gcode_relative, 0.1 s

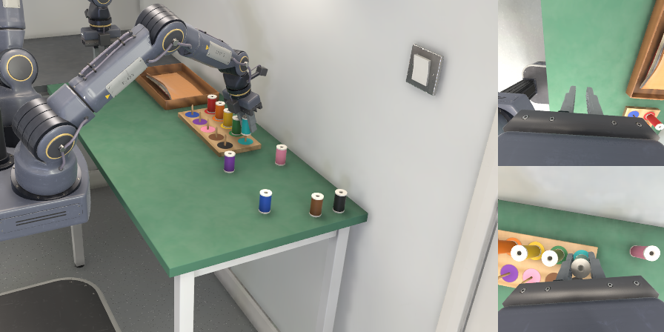R 662 -43 846, 33 9 -94, 26 -97 0, 28. L 351 349 932, 0 0 -100, 100 0 0, 20. Base. Camera -162 -1472 1617, 44 76 -48, 88 -48 6

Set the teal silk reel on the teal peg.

T1 G91 G1 X0.0 Y0.0 Z-4.4 A0.0 B0.0 C0.0 S23.4
